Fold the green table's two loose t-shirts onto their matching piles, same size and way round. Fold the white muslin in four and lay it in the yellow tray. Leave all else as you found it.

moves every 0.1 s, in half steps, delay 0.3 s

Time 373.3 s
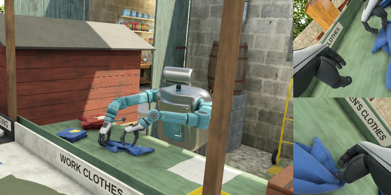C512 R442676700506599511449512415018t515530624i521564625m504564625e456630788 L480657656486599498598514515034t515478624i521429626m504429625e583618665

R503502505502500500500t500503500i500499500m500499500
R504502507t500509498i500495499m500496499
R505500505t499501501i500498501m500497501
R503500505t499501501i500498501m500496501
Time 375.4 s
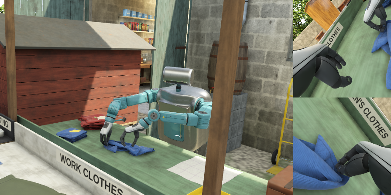C512 R443677702507599512449514415000t514547623i522550626m503545624e455630789 L480657656486599498598514515034t515478624i521429626m504429625e583618665

R500480500t502504498i499495497m501502499
R500476500t501490501i500506500m501511501
R502478499t500495501i499502500m500506501e498482500
R503484497t500490501i500505500m500508501
R503490497t500495501i499503500m500504501
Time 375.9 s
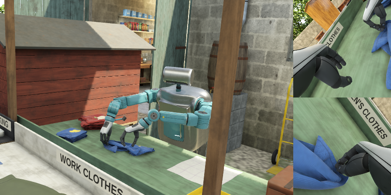C512 R443675702507599512449514415000t515546623i523551626m504546624e455629789 L480657656486599498598514515034t515478624i521429626m504429625e583618665

R509496498496500501500t500491501i499508500m500509501
R516498502493500504500t500498500i499502500m500503500
R523500506493500504500t500494500i500506500m500507500
R529500507493500504500t501499500i500501500m500501500
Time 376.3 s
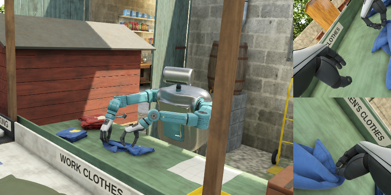C512 R444671701507599512449514415003t515537624i522556625m504555625e455627788 L480657656486599498598514515034t515478624i521429626m504429625e583618665

R525500506491500504500t500493500i500507500m500507500
R519502505493500504500t500494500i500506500m500506500
R511506505
R503512503
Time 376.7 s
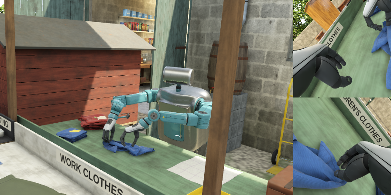C512 R448671702504600507448508415015t515532624i521562625m504562625e454628792 L480657656486599498598514515034t515478624i521429626m504429625e583618665

R502520500
R500524500498500500500
R500522500
R500516500
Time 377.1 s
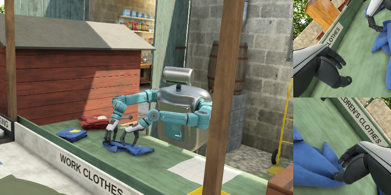C512 R451672702502600503448504415026t515527624i521567625m504568625e453630794 L480657656486599498598514515034t515478624i521429626m504429625e583618665

R500508500
hold
hold
Rt500501500
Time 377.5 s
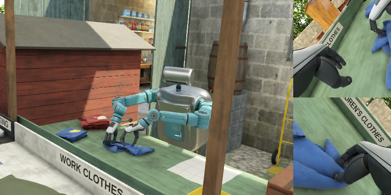C512 R451677702502600503448503415026t515526624i521568625m504568625e453632795 L480657656486599498598514515034t515478624i521429626m504429625e583618665

Ri500498500m500498500
Rt500503500i500497500m500497500
R502502500t501505499i500497499m500498499
R501502502t501511497i499494498m500497498
Rt501515496i499491498m500496499
Rt501511497i500494498
Rt501508498i500495499m500497500
